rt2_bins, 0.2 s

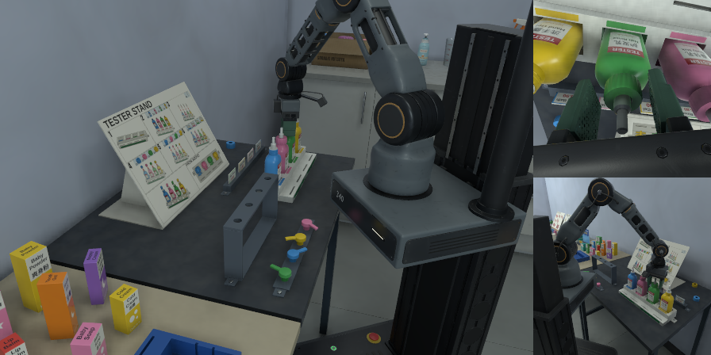R 166 -437 140, 0 0 -100, 27 96 0, 49. Base. Camera 662 788 609, -30 -85 -44, -95 32 2

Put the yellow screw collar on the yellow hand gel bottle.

0 128 129 142 128 128 128 122 128 128 128
